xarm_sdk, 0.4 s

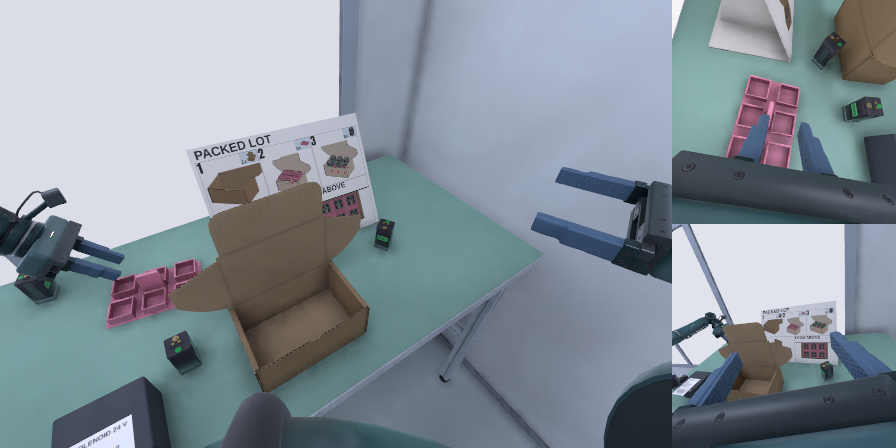R 334 -338 356, 79 61 -7, 61 -79 1, 110. L 572 320 125, 7 -65 -76, -98 -17 6, 36. Base. Camera 111 -18 571, 73 -16 -67, -21 -98 0
right.set_servo_cartesian([334.0, -338.1, 355.6, 175.7, -86.0, 41.8])
right.set_gripper_position(850)
left.set_servo_cartesian([572.4, 320.0, 124.8, 175.8, -40.3, -77.6])
left.set_gripper_position(281)
base.move(0.0, 0.0, 0.0)

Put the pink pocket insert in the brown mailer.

left.set_servo_cartesian([584.8, 330.1, 105.5, 179.2, -36.2, -80.0])
